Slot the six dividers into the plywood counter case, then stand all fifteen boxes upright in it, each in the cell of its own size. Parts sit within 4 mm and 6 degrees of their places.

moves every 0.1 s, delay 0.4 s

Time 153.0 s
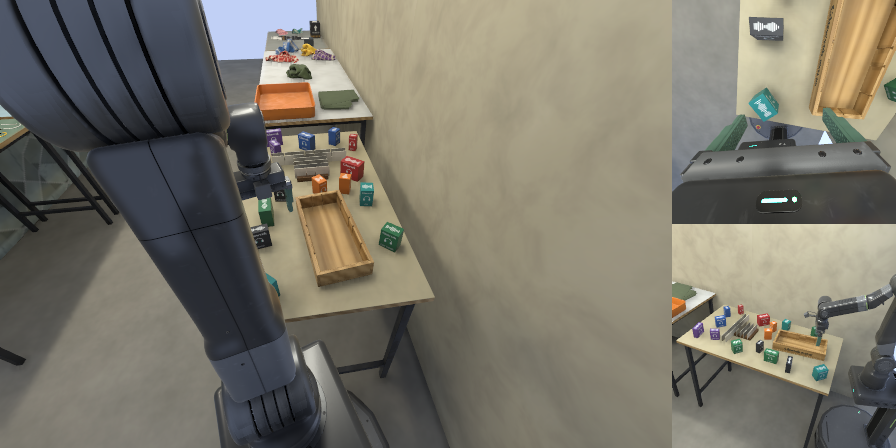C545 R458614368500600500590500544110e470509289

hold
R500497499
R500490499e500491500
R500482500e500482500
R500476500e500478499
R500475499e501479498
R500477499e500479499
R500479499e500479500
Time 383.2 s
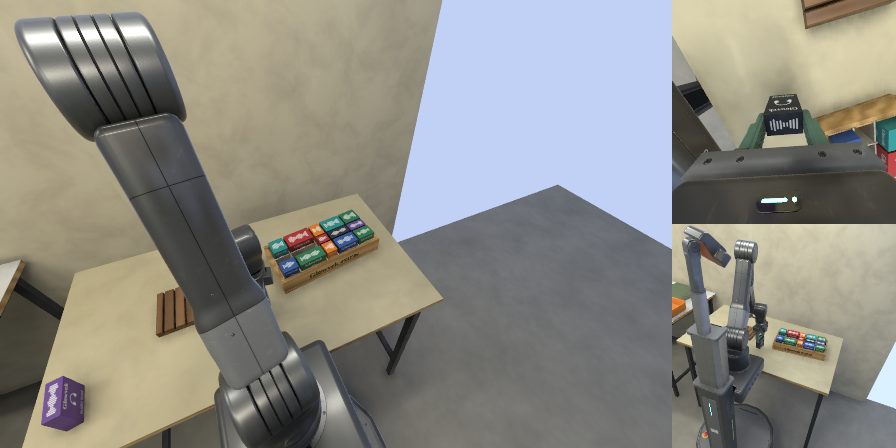C545 R450662340500600500475500597049e452516309

R507496540500538500500
R507499540500538500500
R508500539500538500500
R508501539501538500500
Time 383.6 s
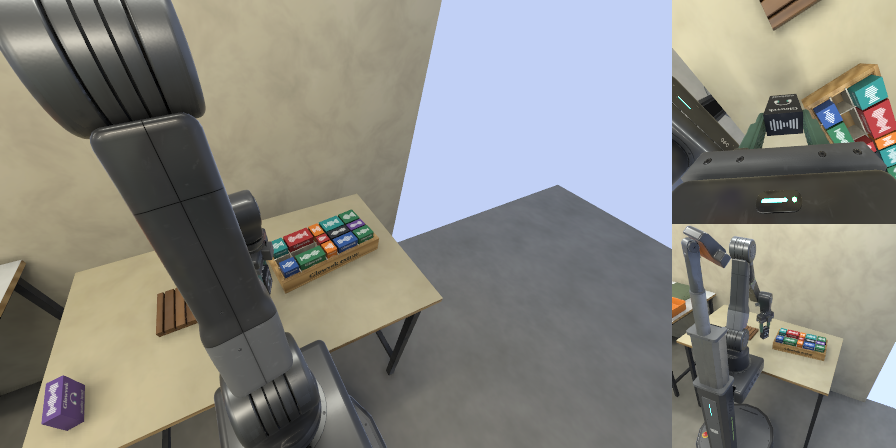C545 R452649352500600500511500599049e460513303

R508503539501537500500
R508506537501534500500
R506511528500522500500
R504515518500509500500
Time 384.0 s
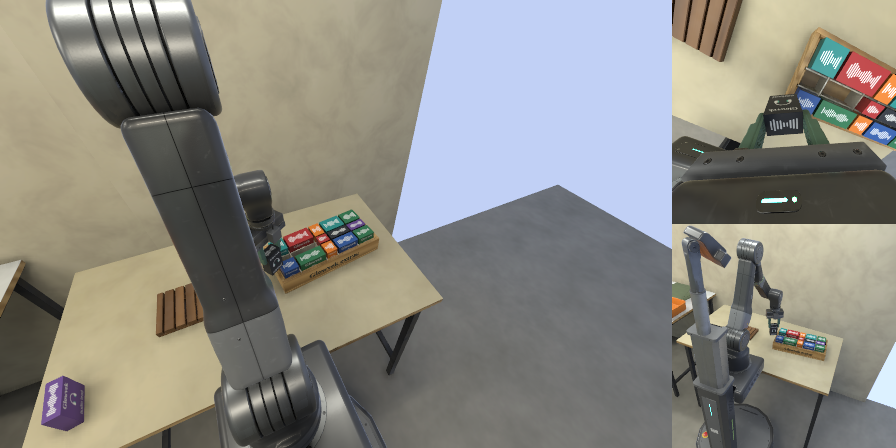C545 R456649369500600500563500577049e460516314

R502510508
hold
R500499498501500500500
hold
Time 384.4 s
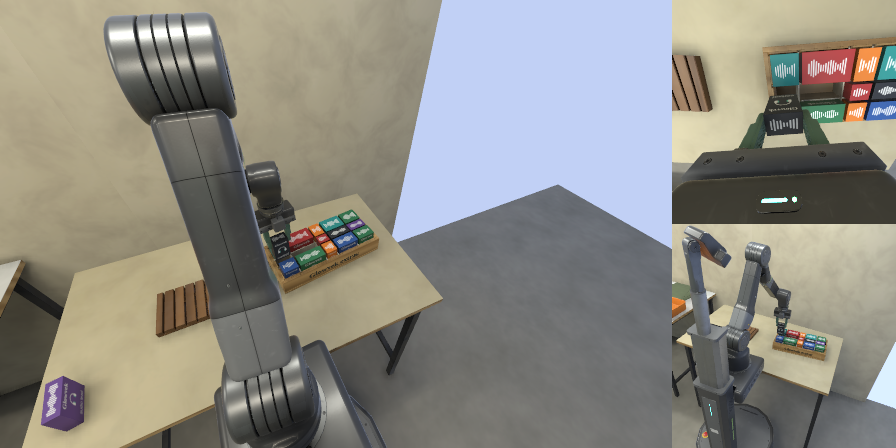C545 R458654382500600500586500552049e459522325

hold
R500505499
R500510499
R500513499
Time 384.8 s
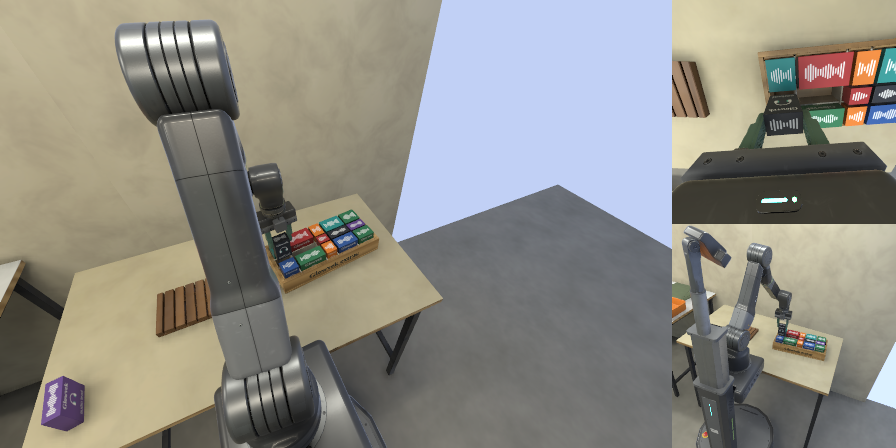C545 R458655383500600501586499551049e459522326

R500514499
R500512499
R500508499
R500506499
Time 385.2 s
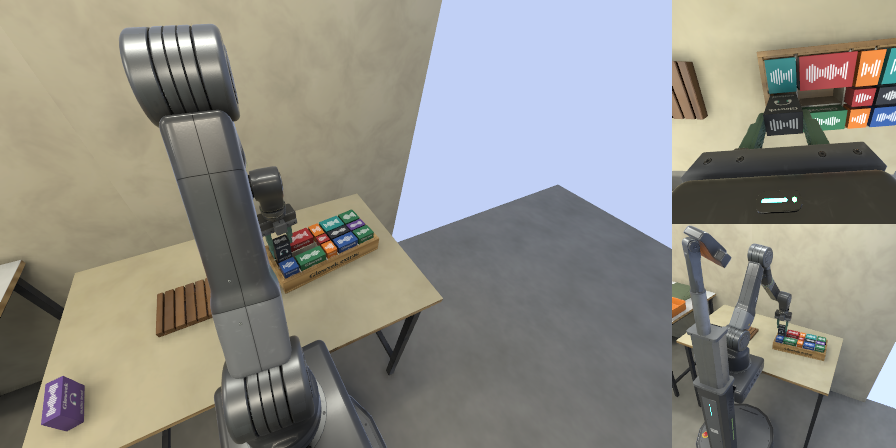C545 R458659383500600501586499552049e458524329

R500505499
hold
hold
hold
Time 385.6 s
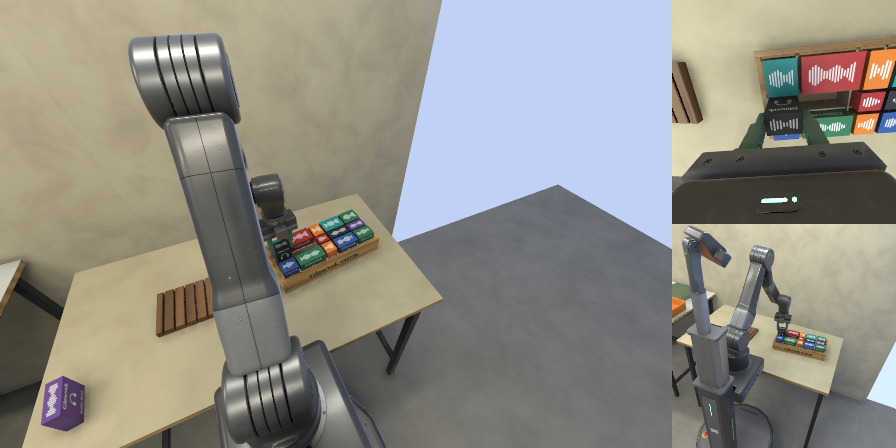C545 R458663382500600501586499552049e457527332

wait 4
R500505498
R501511498
R501517499
R500520499
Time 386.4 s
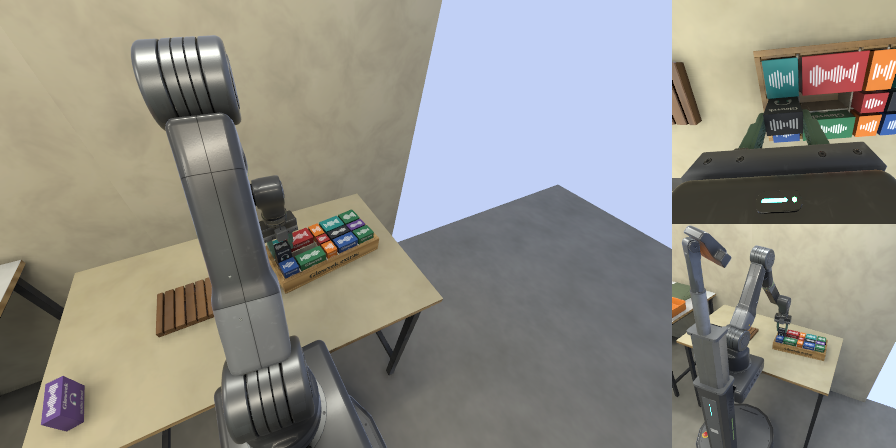C545 R458664383500600501586499552049e457527333

R500518499
R500513499
R500507499
R500504499500500500509
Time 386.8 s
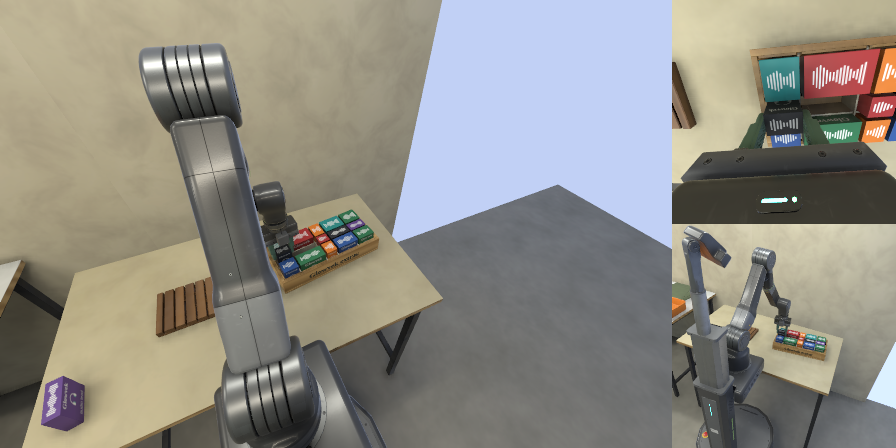C545 R458671382500600501586499552049e455531338

hold
hold
hold
hold
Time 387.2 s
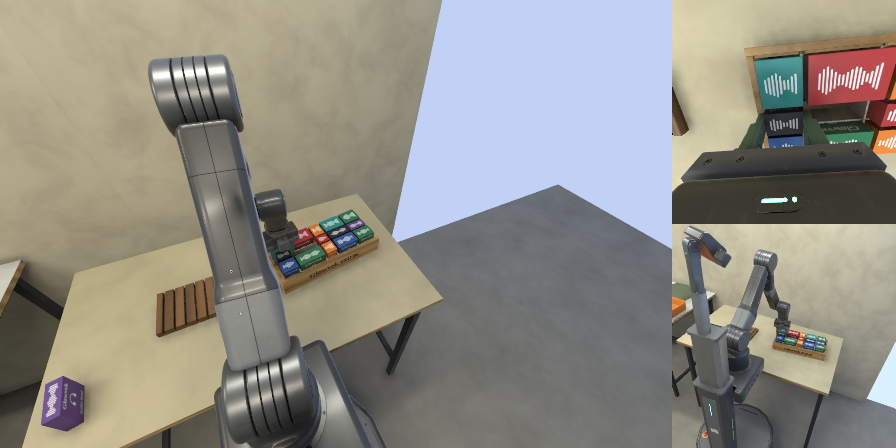C545 R458675382500600501586499552049e454534341

hold
R500498499
R500490499
R499479497500500500497
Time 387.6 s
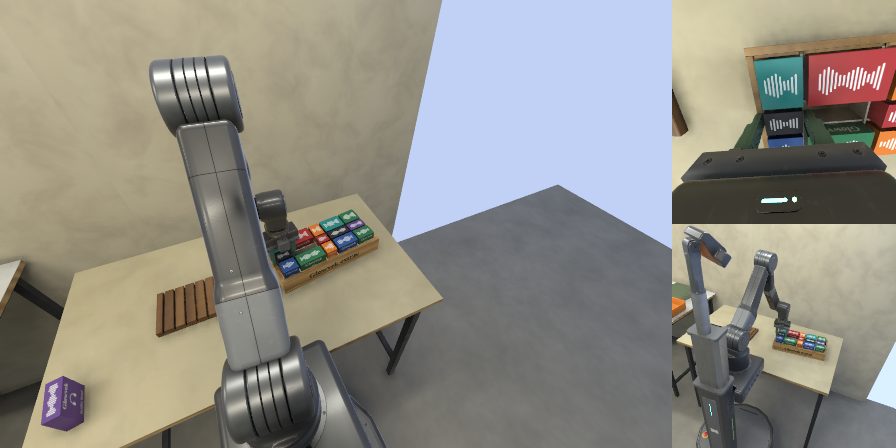C545 R458675382500600501586500552058e454534341

R492468491
R482464483
R469472472
R459485464
R454494460
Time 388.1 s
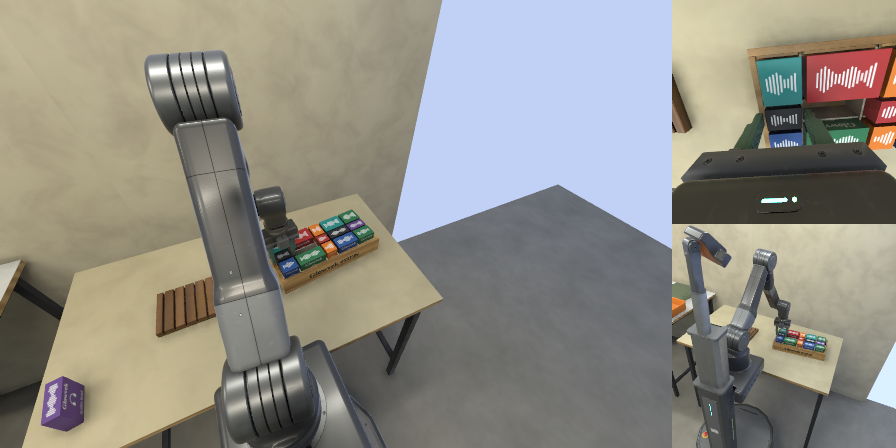C545 R458669382500600501586500551058e455528334

R454498459
R454500458
R454500458499499501500
R453500458
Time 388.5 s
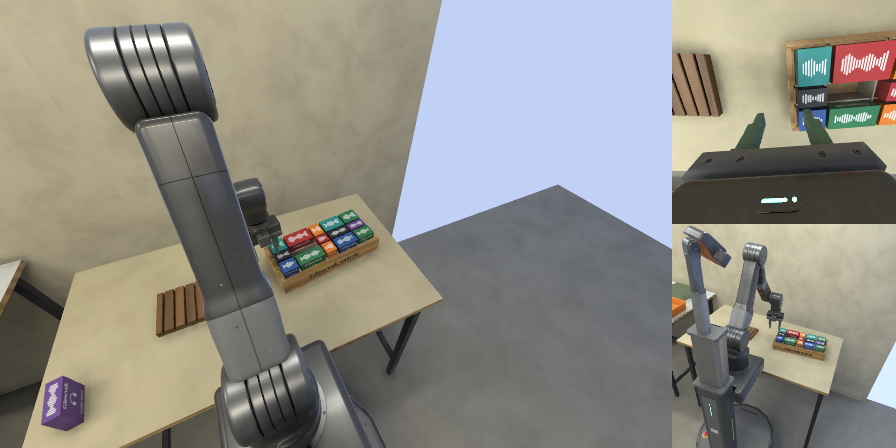C545 R443659370501600501586499552055e449521320

R453500458
R453500459
R453500459500499501500
R453500459
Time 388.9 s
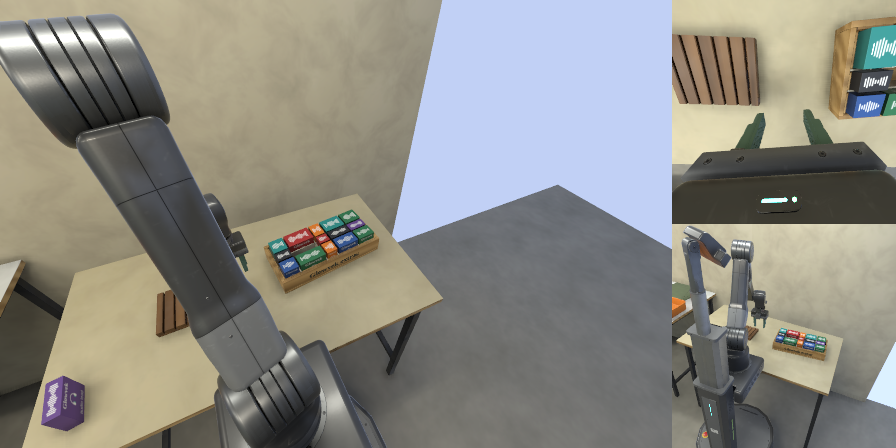C545 R424659352501600501585499552055e440520309

R453500459
R454500459
R453500459499499500500
R453500459
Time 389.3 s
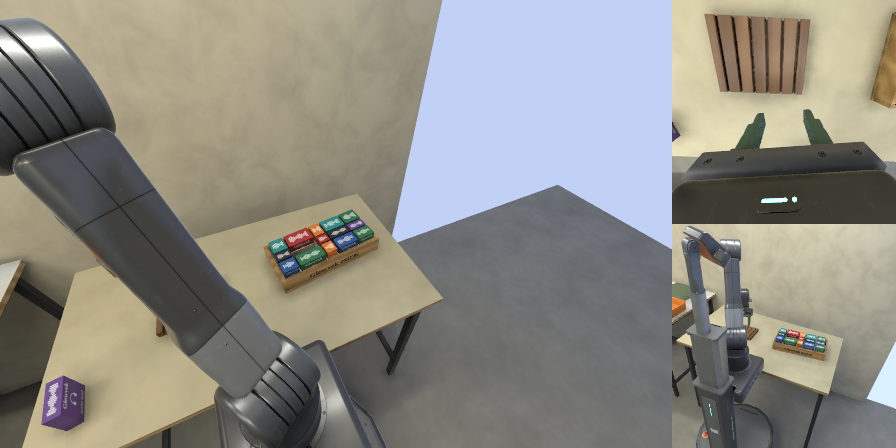C545 R404659334500600501585499553055e432520298

R453500459
R454500459
R453500459
R453501459
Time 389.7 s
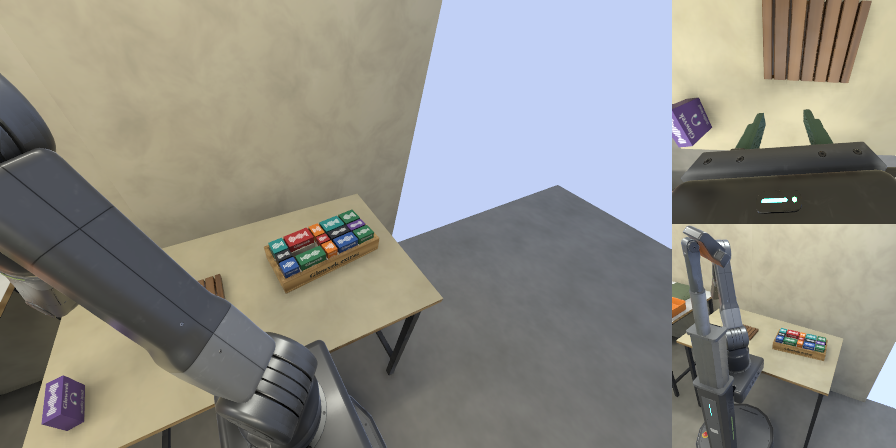C545 R384659317501600501584499554055e423523287

R455502460499499501500
R458506463
R464511468
R476516478
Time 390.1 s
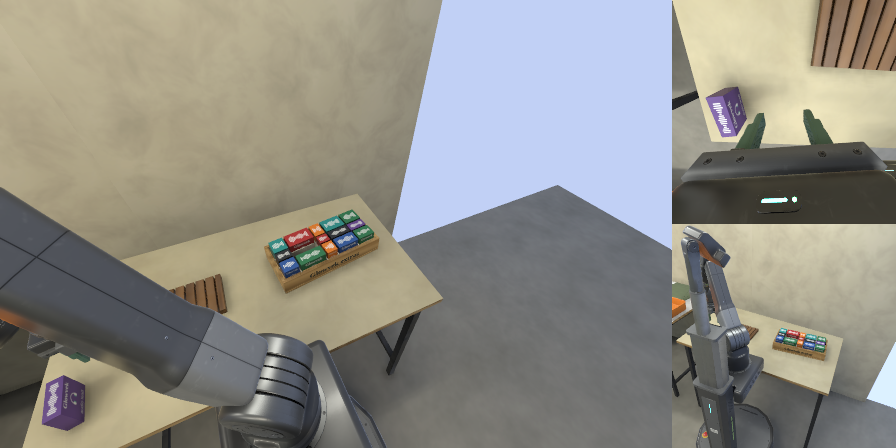C544 R363659299501600501584499554055e414528278

R488517489
R496511496
hold
hold
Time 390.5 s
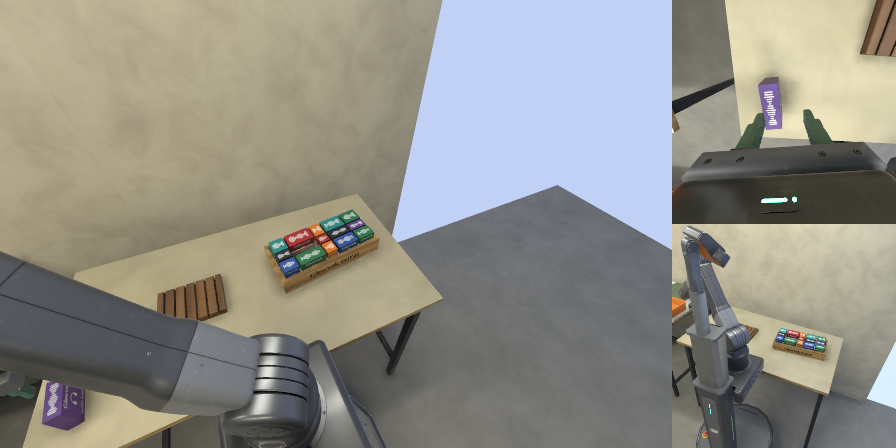C544 R346663285501600500584499554055e405535271

hold
hold
R501499501
R502499502
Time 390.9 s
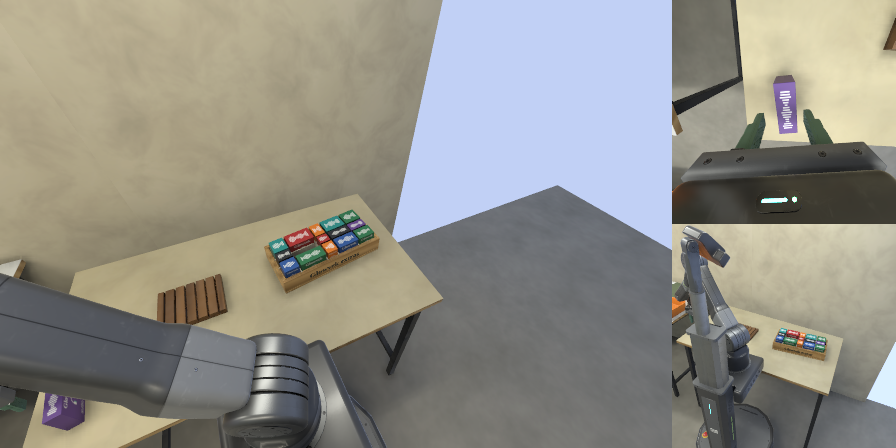C544 R344667283500600500584500554055e403537270

hold
hold
hold
R502507501
R504514501
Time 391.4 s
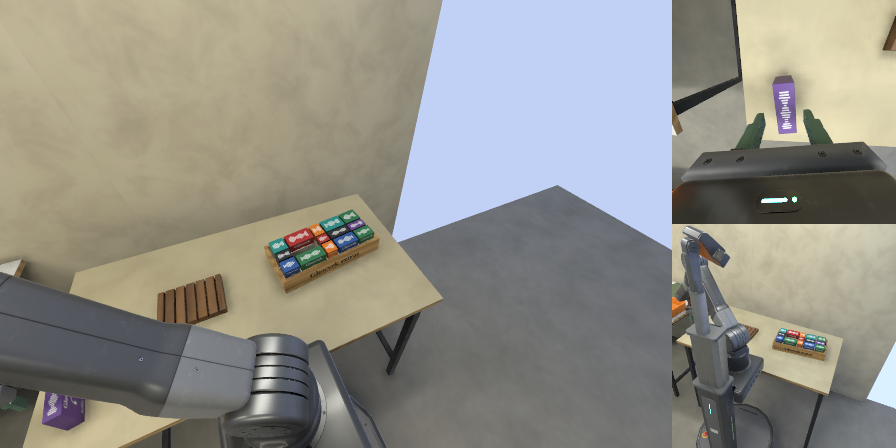C544 R345667283500600500584500554055e403537270

R503517501
R502515501
R501510501
R501503500
hold
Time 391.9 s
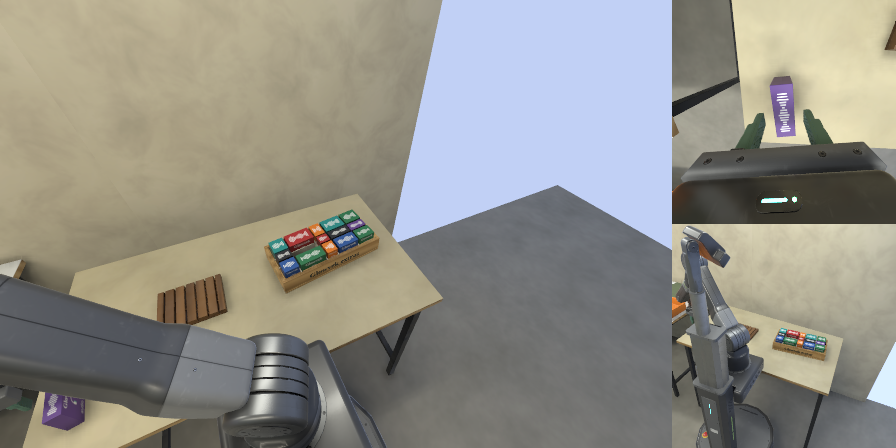C544 R345671283500600500584500554055e400539270

R501499500500500500475
hold
hold
hold
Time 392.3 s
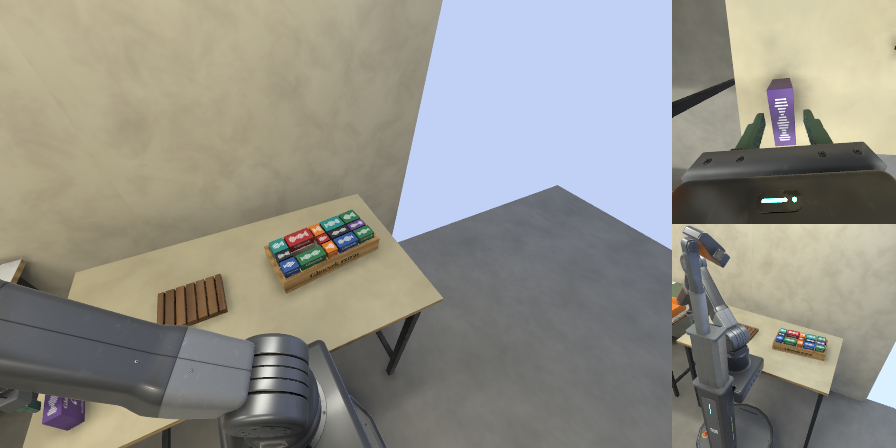C544 R345675283500600500584500554055e399541270

hold
hold
hold
hold
R501489500
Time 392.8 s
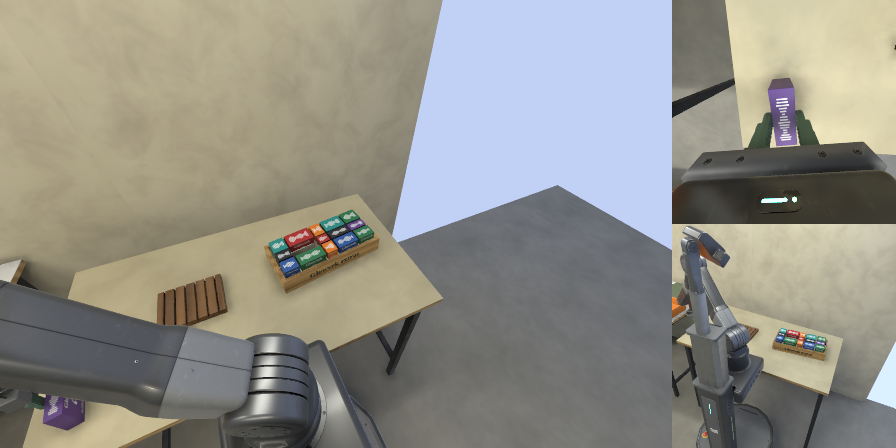C544 R345675284500600500584500554032e399541270

R501477500
R501462500
R503451501
R511447508500501500500
R521452517500503500500
R533469528500507500500
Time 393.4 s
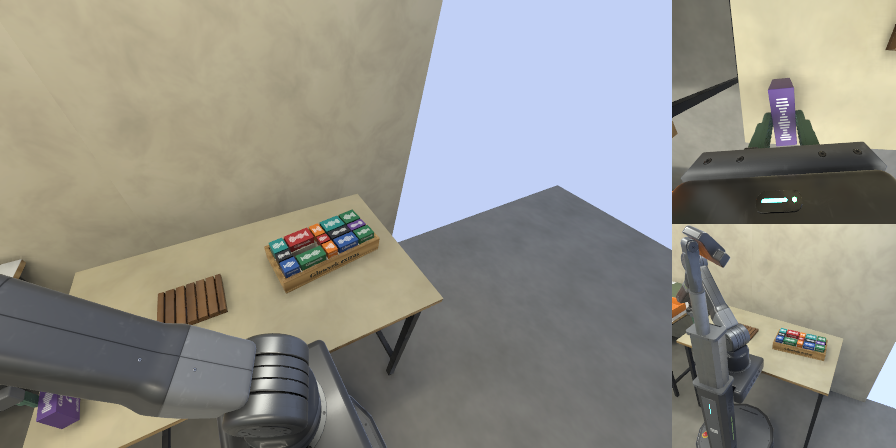C544 R346666283500600500584500554032e404536271

R543487536500512500500
R548497540500516500500
R549499541500518500500
R549499541500519499500
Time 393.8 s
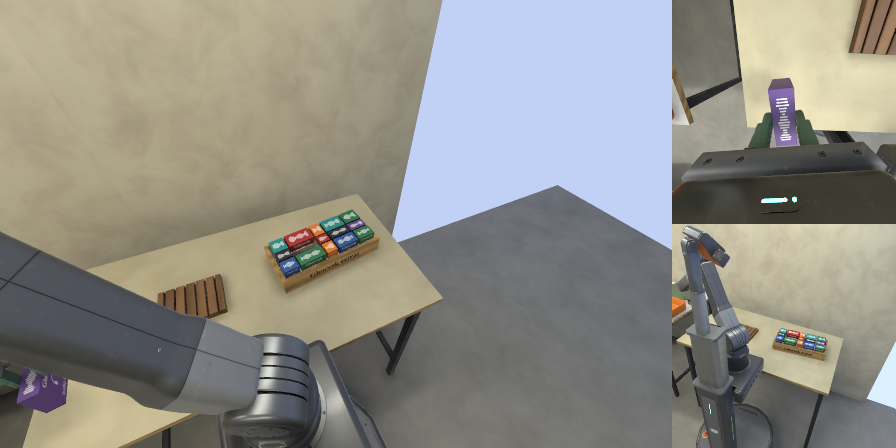C544 R353647291500600500587500550032e419524275

R549499540500519499500
R549500540501519500500
R549500541501519500500
R549499541501519499500
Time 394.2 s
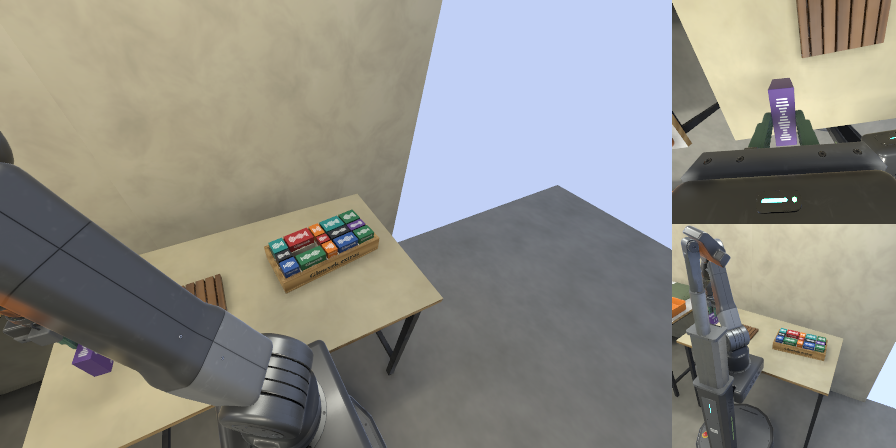C545 R374646308500600499597500526032e430518282

R549499541500520499500
R549500541500520500500
R549500541501519500500
R549500541501519499500
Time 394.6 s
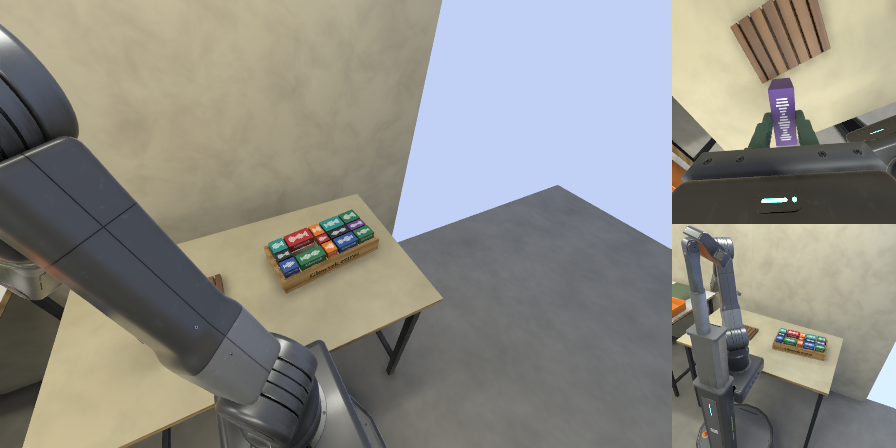C545 R395646325500600500600500498032e440515289

R548499541501519499500
R549500541500519499500
R549500541500519499500
R549500541501520499500
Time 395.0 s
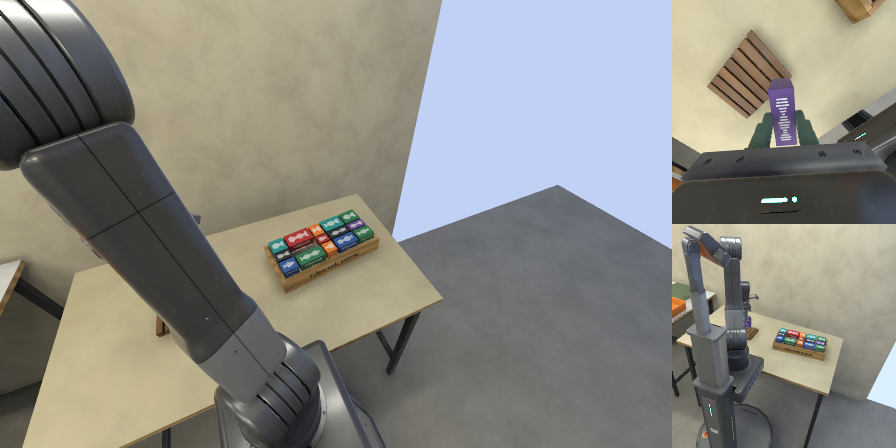C545 R415646342500600500595500469032e448514297

R548499541501520499500
R548499541501519500500
R548500542501519500500
R549500542500519499500
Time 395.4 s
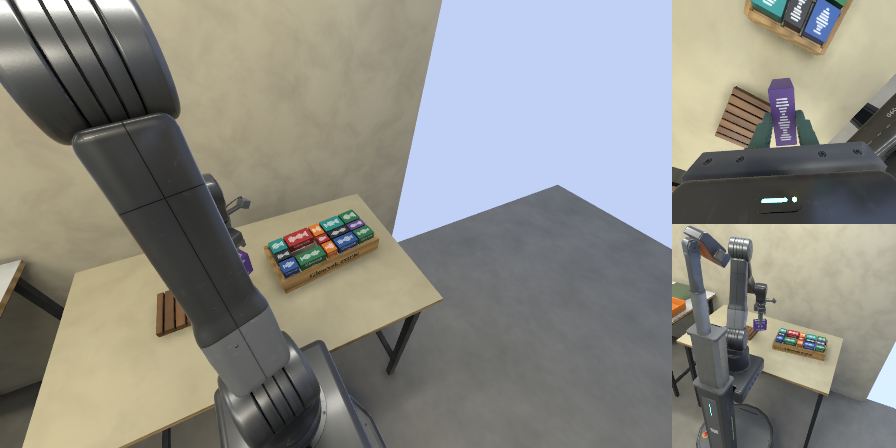C545 R436646360500600499582499443032e454515306

R548500541500517499500
R545503538501513499500
R540507534501508499500
R528512524500504499500
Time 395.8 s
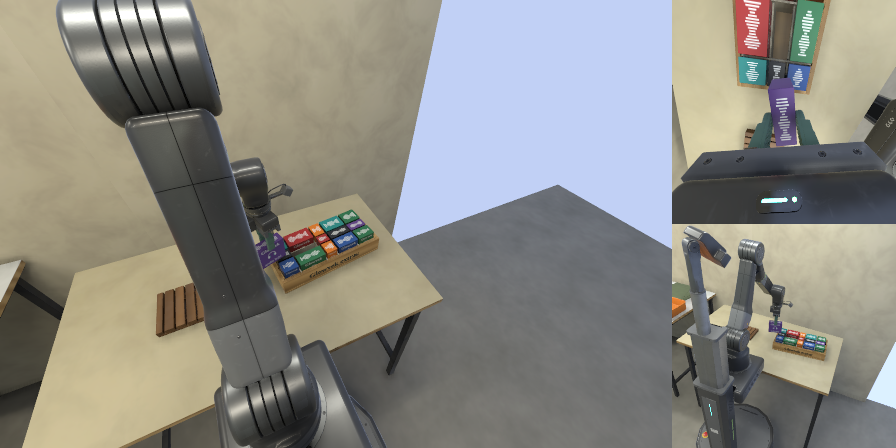C545 R457646377500600499563499422032e461518317

R516515514
R506510506501500500500
hold
hold
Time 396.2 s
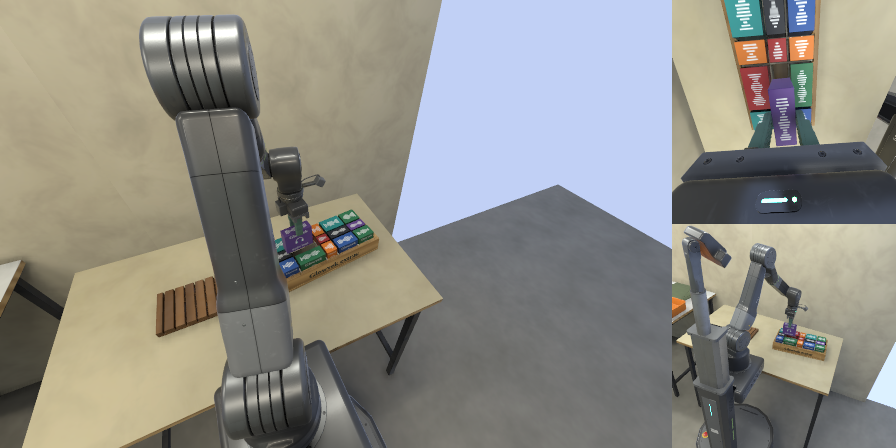C545 R473649391500600499551499414032e467523328

hold
hold
R500499499
R500499498
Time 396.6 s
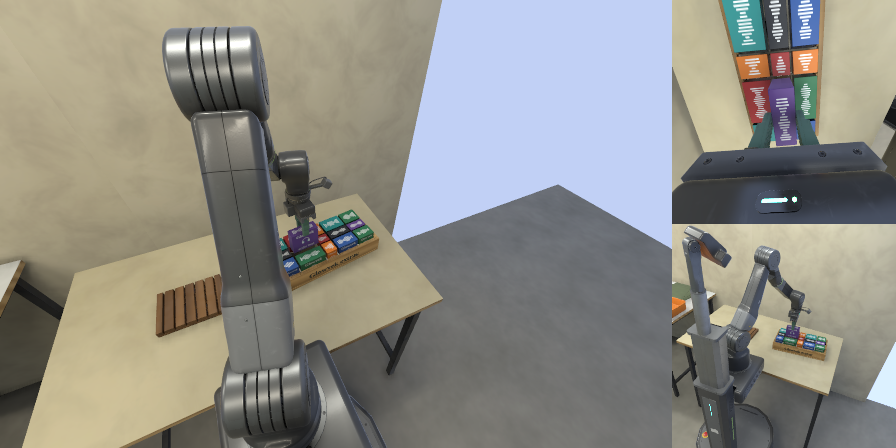C545 R475652393500600500551499414032e467524331

R499499497
hold
hold
hold
R500504500
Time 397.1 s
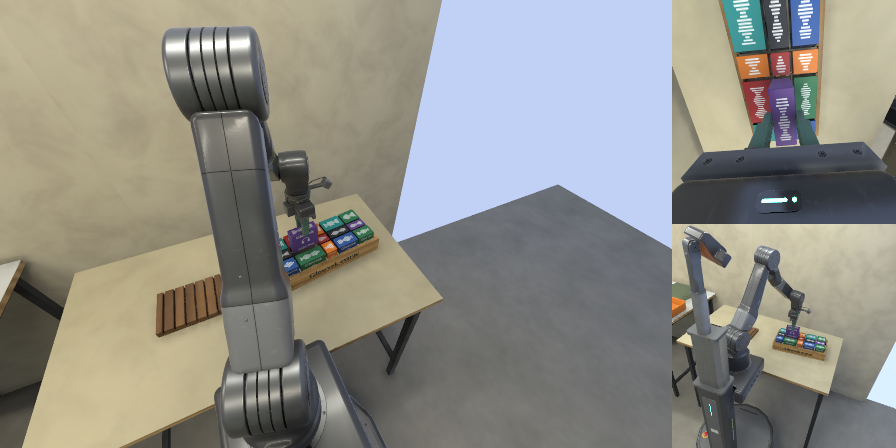C545 R475652392500600500551499414032e467524331

R500509500
R500513499
R500514499
R500512499
R500508499
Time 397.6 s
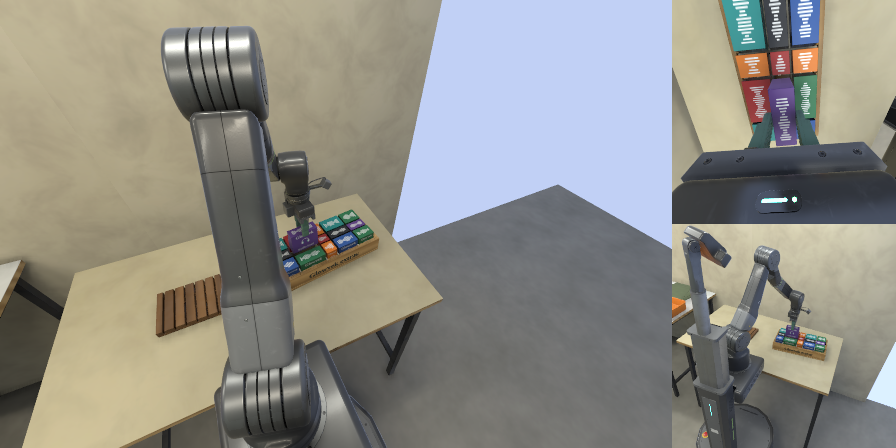C545 R475653393500600500551499414032e467525333

R500505498
R500504498
R500503499
hold
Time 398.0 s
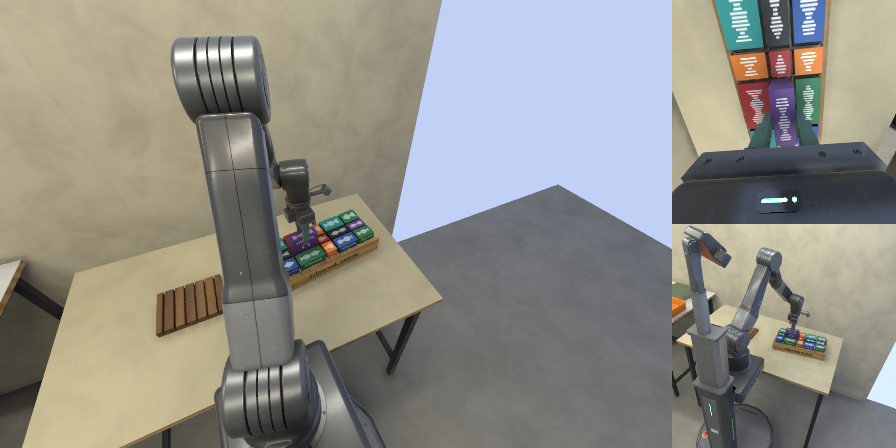C545 R475659393500600500551499414032e467528336

hold
R500499499
R500495499
hold
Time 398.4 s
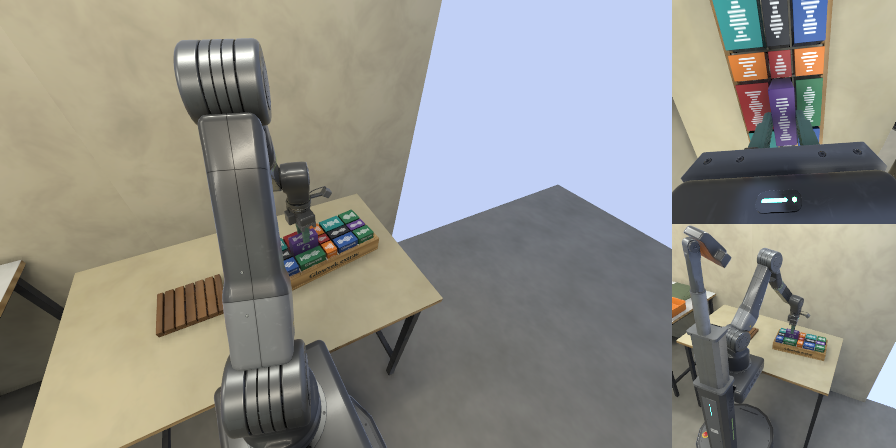C545 R475660393500600500551500414032e466528337

hold
hold
hold
hold
hold
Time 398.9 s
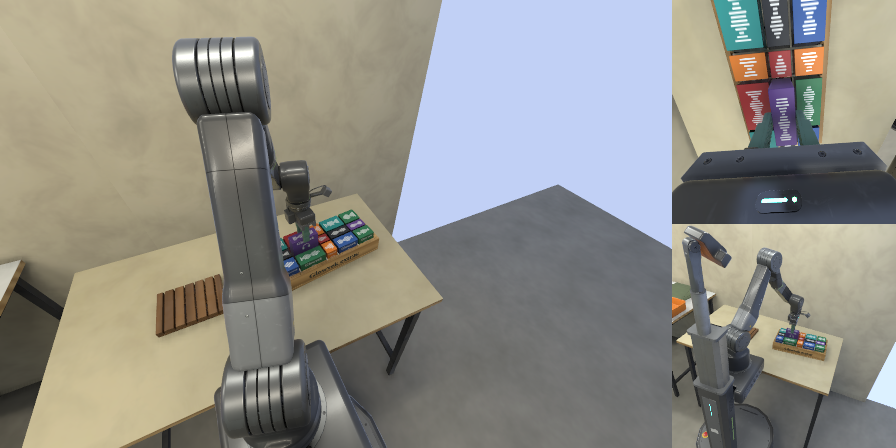C545 R475659393500600500551499414032e467527336

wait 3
R499499498
R499500498499500501500
R500501498
R501501499500500500500
R500501498
R499500499
R500499500
R500499500
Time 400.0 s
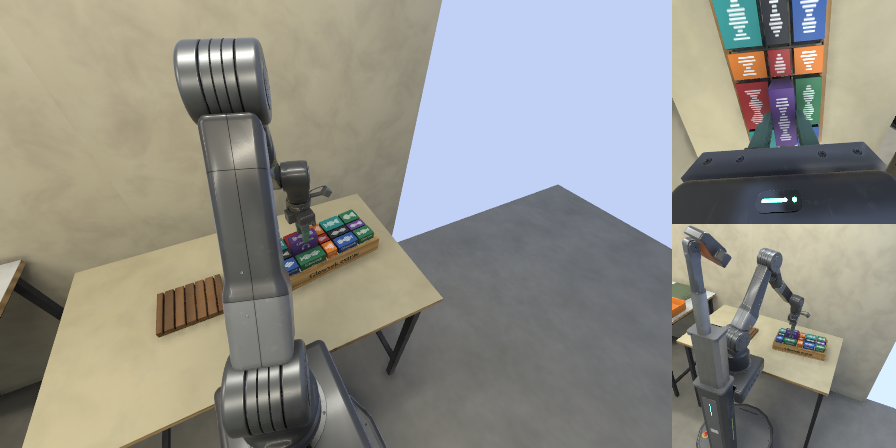C545 R475660392500600499551499414032e467528336

R499500499
R500500498
R501500498
R501501498
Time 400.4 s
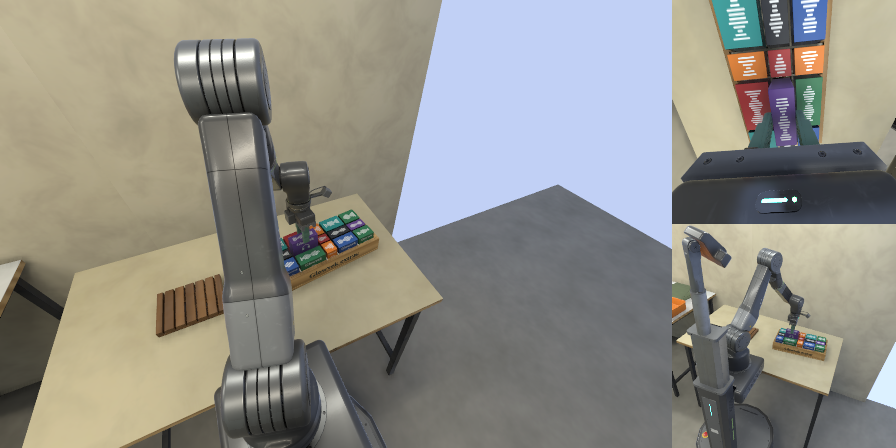C545 R475660392500600499551499414032e467528337

R500502499
hold
R500502499
hold
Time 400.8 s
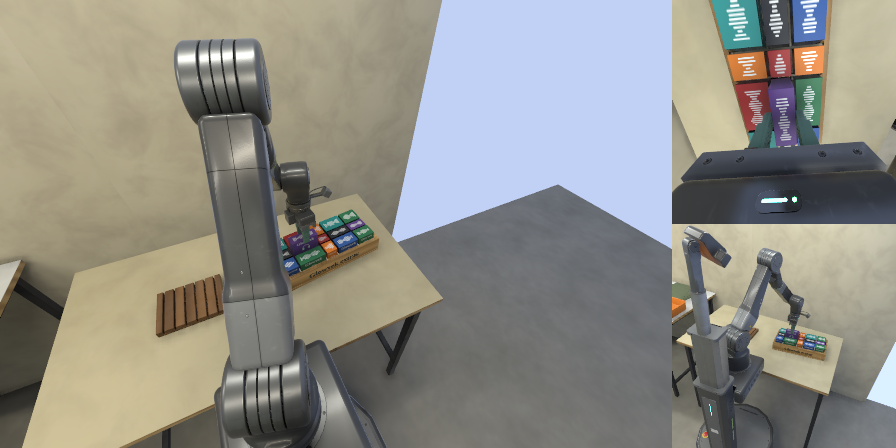C545 R475660392500600499551499414032e467528337

hold
R500499499
R500496498
R500495498
R501497498
R501500499
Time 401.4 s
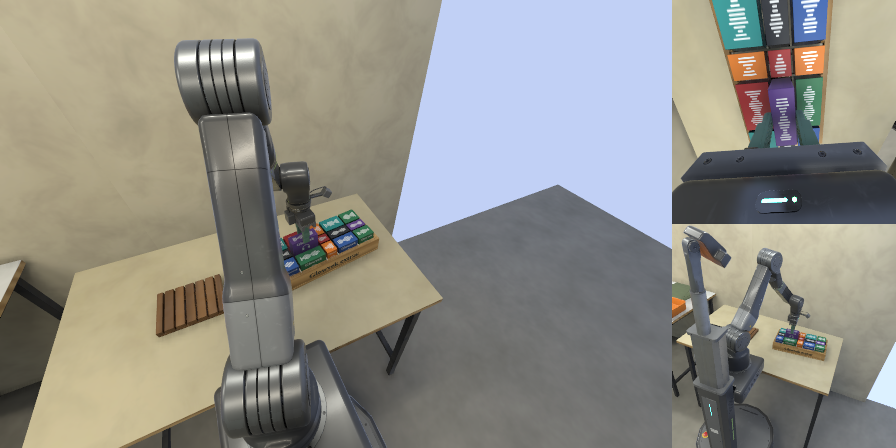C545 R475660392500600499551499414032e467528337

R500501499
R500503499
R500504499
hold
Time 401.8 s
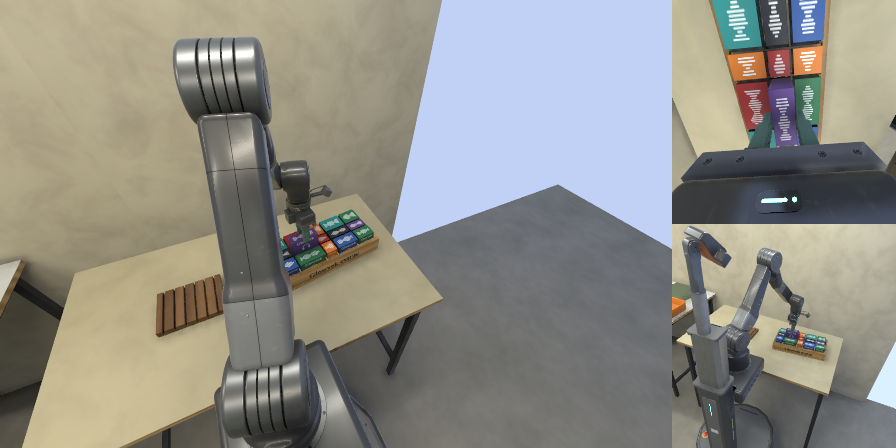C545 R475659392500600499551499414032e467528336

hold
hold
R499505498
R499512498
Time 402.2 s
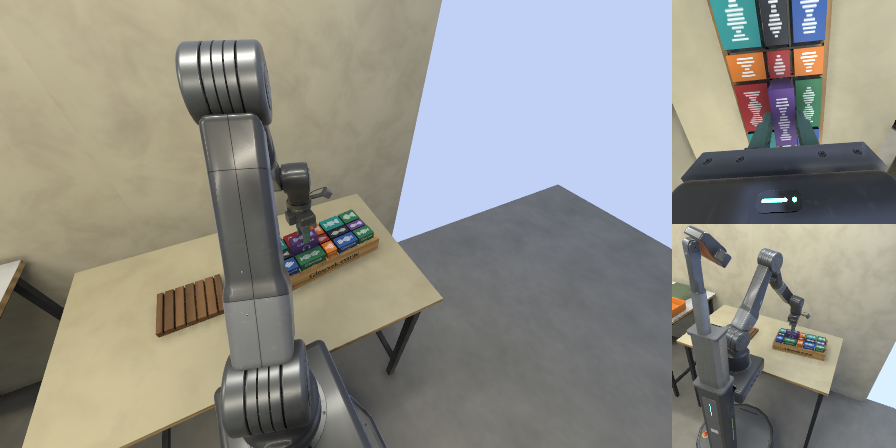C545 R475661392500600499551499414032e467528337

R500517499
R500517499
R500513499
R500508499500500500509
hold
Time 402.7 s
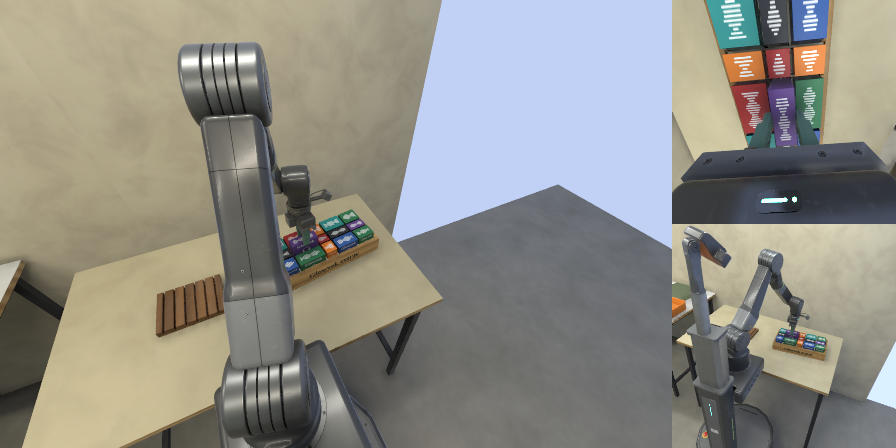C545 R475664392500600499551499414032e466531340

R500500499
hold
hold
hold
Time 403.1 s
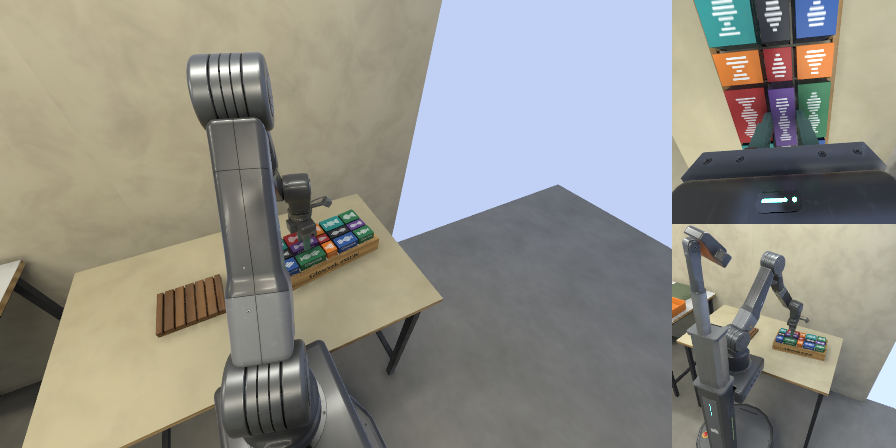C545 R475670392500600498551499414032e466533343

R500491499
R500480499501500500540
R500466499501500500540
R500456498500500500540
R499448499500500500528
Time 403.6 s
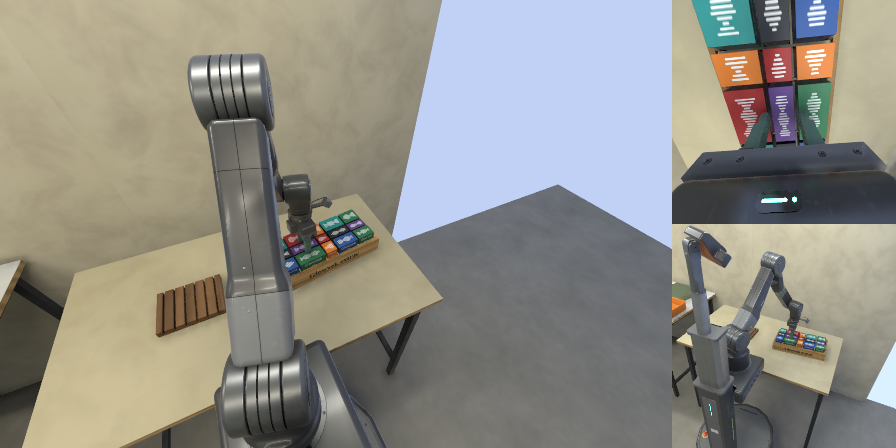C545 R475669392500600498551499414041e466532342

R499444499
R500446499
R500452499
R500463499
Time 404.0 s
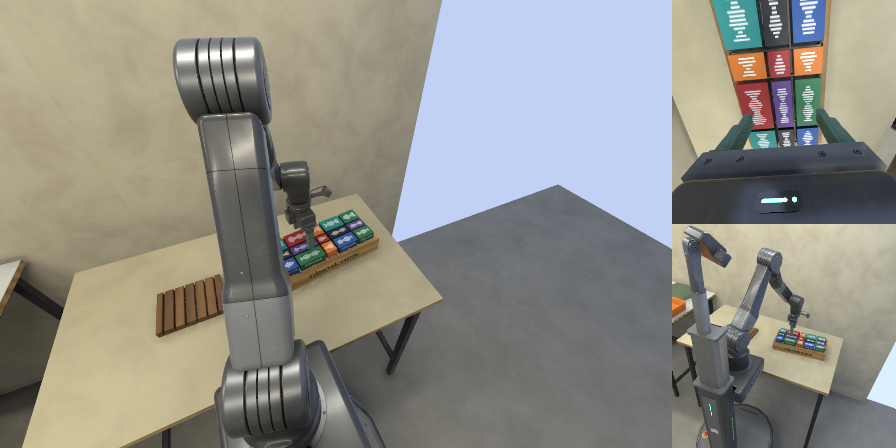C545 R475654392500600499551500414110e468524330

R500474499
R500487499
hold
hold
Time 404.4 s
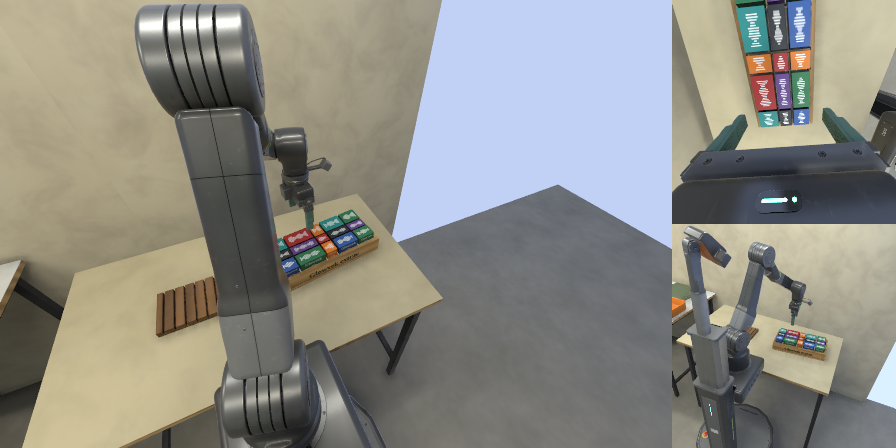C545 R475632392500600500551500414110e469517318

hold
hold
hold
hold
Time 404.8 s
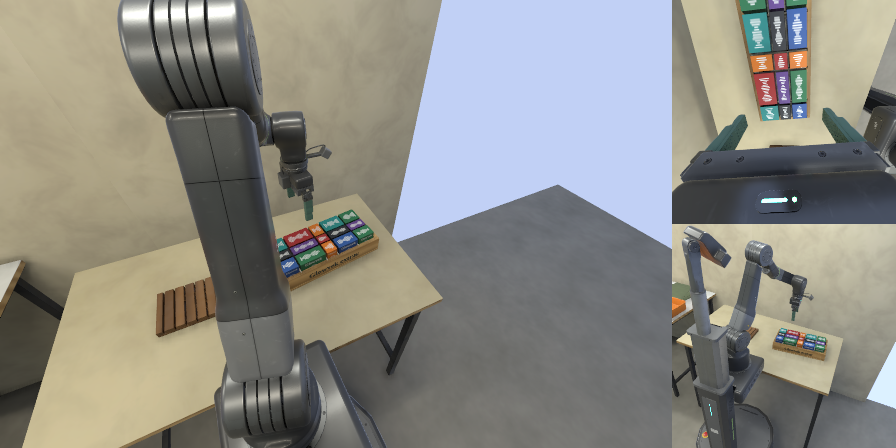C545 R475627392500600499551500414110e470516316

hold
hold
hold
hold
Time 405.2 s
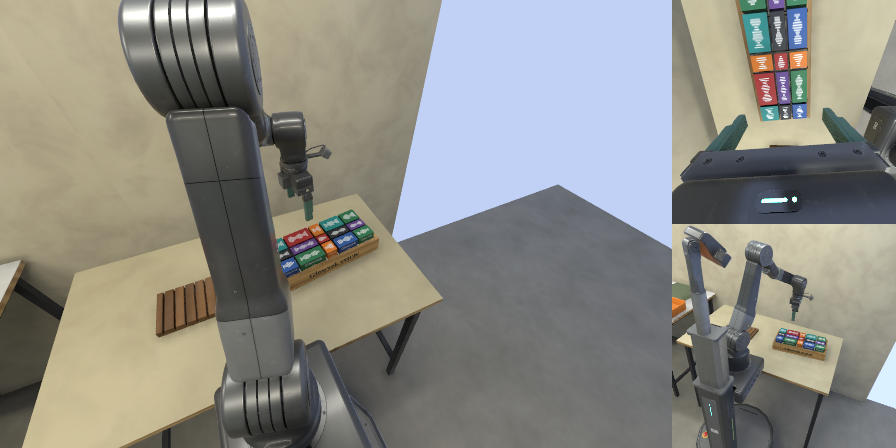C545 R475627392500600499551500414110e470516316

hold
hold
hold
hold
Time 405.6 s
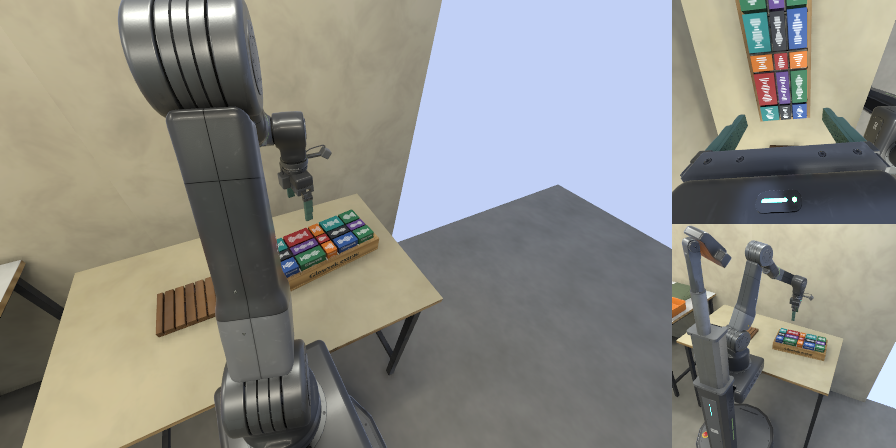C545 R475627392500600499551500414110e470516316

done
